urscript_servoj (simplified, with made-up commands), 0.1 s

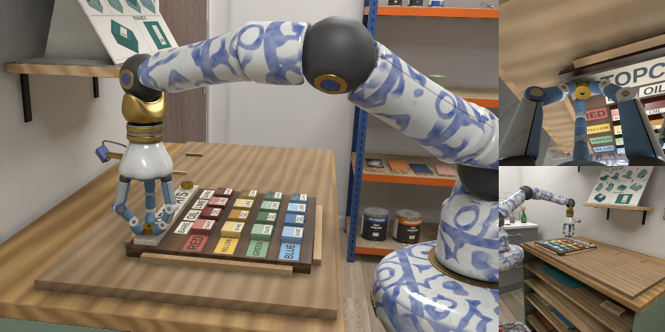R joints -35 57 -63 75 51 77 109, 614 19 65, -1 1 -100, -72 -69 0, 22, tips 0 -18 146, 17 11 146, -17 7 146. Torso joints 543. Base. Camera 339 812 418, 12 -95 -28, -99 -14 3
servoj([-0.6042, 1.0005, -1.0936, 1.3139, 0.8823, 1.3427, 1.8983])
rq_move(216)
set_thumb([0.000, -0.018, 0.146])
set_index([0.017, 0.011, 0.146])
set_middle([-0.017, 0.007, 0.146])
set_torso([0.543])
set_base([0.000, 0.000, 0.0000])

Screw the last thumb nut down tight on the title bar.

servoj([-0.5827, 0.9693, -1.0382, 1.3146, 0.8372, 1.3189, 1.6475])
rq_move(213)
set_thumb([0.000, -0.019, 0.145])
set_index([0.018, 0.012, 0.146])
set_middle([-0.018, 0.008, 0.146])
set_base([0.000, 0.000, -0.0001])
